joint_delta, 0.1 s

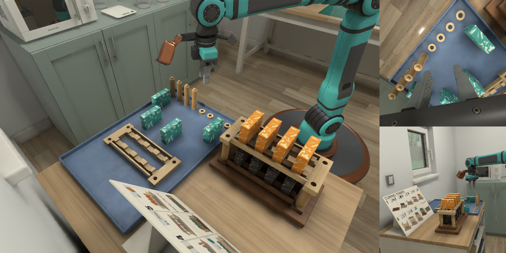R joints 30 6 89 1 85 1, 629 -329 1001, 0 1 -100, 52 85 1, 36. Camera 1153 128 1436, -50 -51 -70, -71 71 -1

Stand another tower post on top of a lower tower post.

R541515518493469539500
